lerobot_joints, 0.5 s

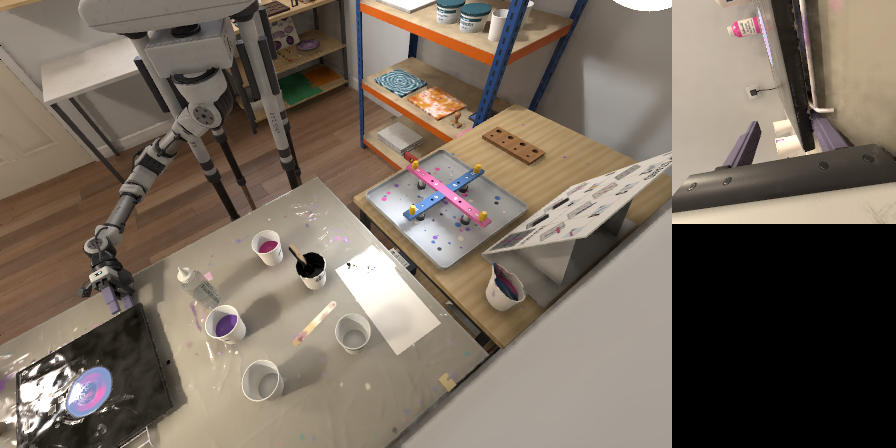R joints 106 57 -94 96 -49 38 13, 738 -282 46, 87 46 -16, -15 -7 -99, 68. Torso joints 559. Base. Camera 1125 299 774, -61 1 -79, 14 99 -9
{"j1.pos": 105.7, "j2.pos": 57.0, "j3.pos": -93.5, "j4.pos": 95.7, "j5.pos": -48.9, "j6.pos": 37.8, "j7.pos": 13.1, "grip.pos": 61, "t1.pos": 558.5, "forward.pos": 0.0, "left.pos": 0.0, "turn_left.pos": 0.0}

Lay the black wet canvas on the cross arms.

{"j1.pos": 105.8, "j2.pos": 56.8, "j3.pos": -93.6, "j4.pos": 95.9, "j5.pos": -49.0, "j6.pos": 37.5, "j7.pos": 13.0, "grip.pos": 25, "t1.pos": 558.5, "forward.pos": 0.0, "left.pos": 0.0, "turn_left.pos": 0.0}
